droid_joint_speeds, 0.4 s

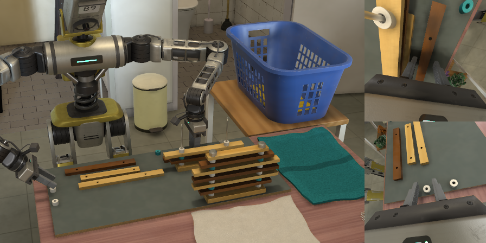R joints 79 60 -100 92 -48 53 -81, 451 -190 55, 1 72 -70, 100 -1 0, 34. L joints 83 75 -96 113 -97 79 -50, 378 339 53, 0 0 -100, -100 -1 0, 42. Torso joints 438. Base. Camera 1993 -218 1112, -83 26 -49, 30 95 1

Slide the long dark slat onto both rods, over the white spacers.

[0.00, 0.00, 0.00, 0.00, 0.00, 0.00, 0.00, 0.69, -0.11, -0.05, -0.04, -0.04, -0.08, -0.12, 0.02, 0.62, 0.000, 0.000, 0.000, 0.000]
